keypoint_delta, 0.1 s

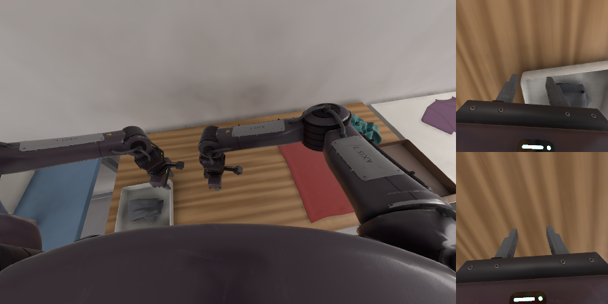R -46 641 249, 1 100 1, -3 1 -100, 51. L -260 641 253, 0 100 0, -3 0 -100, 50. Base. Head 0 57. Camera 715, 0 84 54, 100 0 0

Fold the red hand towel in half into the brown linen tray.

R499500500 L499500500 B501494501
